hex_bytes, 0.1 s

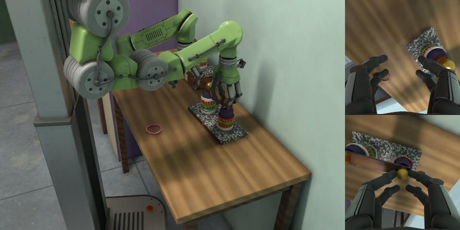R 176 669 1027, 0 100 0, 67 0 -75, 20, tips 18 -18 146, 18 18 146, -18 14 144, -18 -14 144. L 38 678 1172, 0 100 0, 97 0 -23, 65, tips 18 41 146, 18 -40 146, -18 -41 147, -18 40 147. Base. Camera 1617, -1 58 82, 100 2 0

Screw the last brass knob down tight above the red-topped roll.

8067F58038007FD879FAA8008567C180079979F8007A27B38008647AD8008008008008008007AA800800800800800800800800800800800800800800800
